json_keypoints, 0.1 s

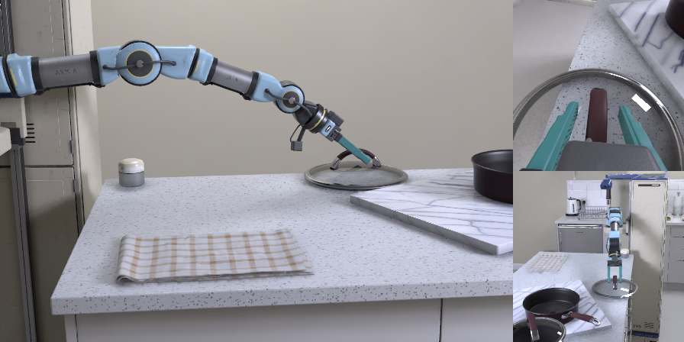R 1079 51 58, 75 15 -64, 19 -98 -1, 50. Camera 839 -1785 477, -1 97 -24, 100 1 -1
{"arm": {"points": [988.6, 32.9, 134.4, 1072.2, 85.6, 57.9, 1085.7, 16.5, 57.4]}}

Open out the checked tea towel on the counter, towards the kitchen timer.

{"arm": {"points": [986.8, 32.7, 137.4, 1070.5, 85.4, 60.9, 1083.9, 16.3, 60.4]}}
